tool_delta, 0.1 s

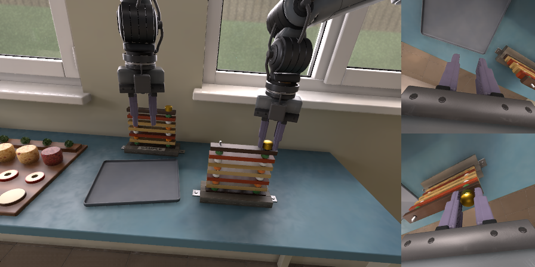R 186 244 458, 0 100 0, 95 0 -30, 24. L -124 205 469, 0 100 0, 96 0 28, 30. Base. Camera 429, 3 45 89, 100 -6 0

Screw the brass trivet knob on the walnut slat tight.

R500500500500500553476 L500500500 B500500500
